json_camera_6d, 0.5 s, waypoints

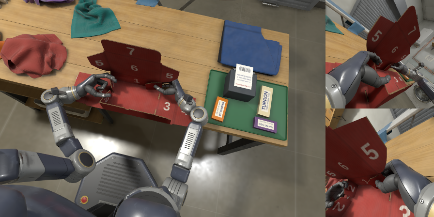R -26 -104 853, -94 -13 32, 24 -91 33, 8, tips 16 38 122, 21 61 124, 4 62 124, -12 64 121, -27 64 109. L -219 -82 818, 95 30 10, -28 95 -16, 52, tips 30 -18 124, 24 -85 125, 10 -85 126, -10 -41 64, -21 -40 58. Base. Camera 1610, 5 -32 -95
{"right": {"position": [-0.026, -0.104, 0.853], "rotation": [-0.250, -0.391, -0.886, 0.238, -0.912, 0.335], "gripper": 0.008, "thumb": [0.016, 0.038, 0.122], "index": [0.021, 0.061, 0.124], "middle": [0.004, 0.062, 0.124], "ring": [-0.012, 0.064, 0.121], "little": [-0.027, 0.064, 0.109]}, "left": {"position": [-0.219, -0.082, 0.818], "rotation": [0.144, -0.125, -0.982, -0.284, 0.945, -0.162], "gripper": 0.052, "thumb": [0.030, -0.018, 0.124], "index": [0.024, -0.085, 0.125], "middle": [0.010, -0.085, 0.126], "ring": [-0.010, -0.041, 0.064], "little": [-0.021, -0.040, 0.058]}, "base": [0.000, 0.000, 0.000]}

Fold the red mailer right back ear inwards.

{"right": {"position": [-0.019, -0.107, 0.856], "rotation": [-0.243, -0.412, -0.878, 0.183, -0.909, 0.375], "gripper": 0.041, "thumb": [0.015, 0.015, 0.124], "index": [0.021, 0.073, 0.125], "middle": [0.004, 0.073, 0.125], "ring": [-0.012, 0.075, 0.121], "little": [-0.027, 0.076, 0.109]}, "left": {"position": [-0.221, -0.079, 0.829], "rotation": [0.144, -0.138, -0.980, -0.279, 0.944, -0.174], "gripper": 0.061, "thumb": [0.015, -0.009, 0.124], "index": [0.024, -0.085, 0.125], "middle": [0.006, -0.086, 0.126], "ring": [-0.010, -0.041, 0.064], "little": [-0.022, -0.040, 0.058]}, "base": [0.000, 0.000, 0.000]}
